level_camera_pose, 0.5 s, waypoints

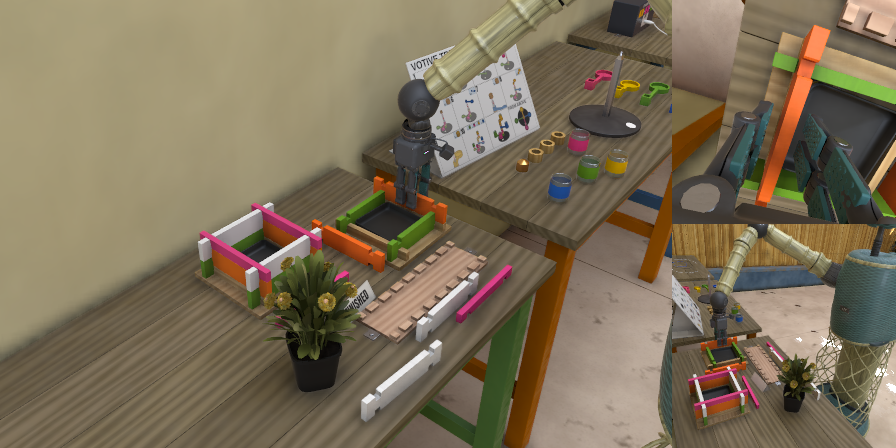R 174 838 1334, 1 100 0, -65 1 -76, 34. Base. Camera 911, 0 57 82, 100 0 0
R543709584501600500435501424034 B500500500

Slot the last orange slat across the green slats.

R543704583500600501435501424034
